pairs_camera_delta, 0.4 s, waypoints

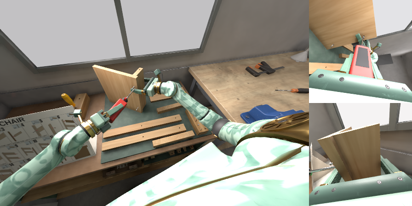R -99 -107 606, -91 -19 38, 39 -70 59, 95. L -162 26 472, 60 -51 61, 45 -41 -79, 42. Base. Head -27 50. Camera 625, 0 -64 -77

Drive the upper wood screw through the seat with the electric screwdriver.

R: position x=-9 y=+11 z=-8 rotation rx=+0.4 ry=-0.6 rz=-1.0 grip=-36 | L: position x=+8 y=-13 z=+7 rotation rx=+0.7 ry=+0.1 rz=-0.1 grip=-10 | base forward=+0 left=+0 turn_left=+0.0
